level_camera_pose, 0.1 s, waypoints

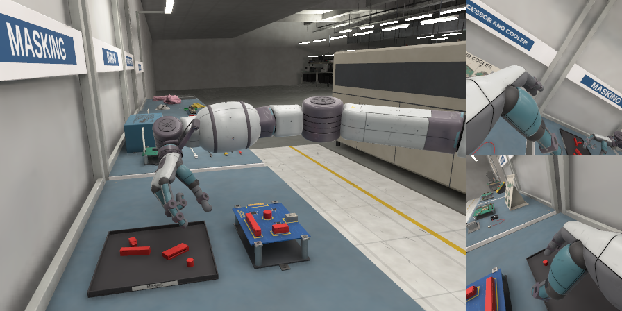R -104 335 741, 57 74 -34, -52 1 -86, 47, tips 22 12 153, 22 104 155, 9 54 93. L 248 77 249, -59 34 73, 80 26 53, 119, tips 21 14 152, 30 -130 154, 6 -130 154. Base. Camera 434, -1 26 97, 100 3 0
R474584435557574466448501414047t500500500i500500500m500500500 L562519312441534573580526553119t500500500i500500500m500500500 B500500500

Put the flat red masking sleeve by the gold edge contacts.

R460592435547577456431501427047 B500501500
